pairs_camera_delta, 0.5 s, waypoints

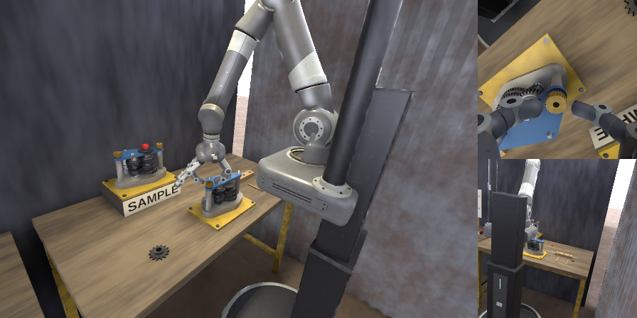R -119 93 864, -9 92 38, -97 0 -23, 36, tips 0 -31 158, 30 122 159, 0 28 160, -30 118 163. Base. Camera 589, 9 -92 -37

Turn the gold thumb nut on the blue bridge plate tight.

position x=+2 y=+3 z=-1 rotation rx=+5.8 ry=-60.9 rz=-24.9 thumb thumb_x=+0 thumb_y=-1 thumb_z=+0 index index_x=+0 index_y=+2 index_z=-2 middle middle_x=+0 middle_y=+0 middle_z=+0 ring ring_x=+0 ring_y=+7 ring_z=-6 | base forward=+0 left=+0 turn_left=+0.0
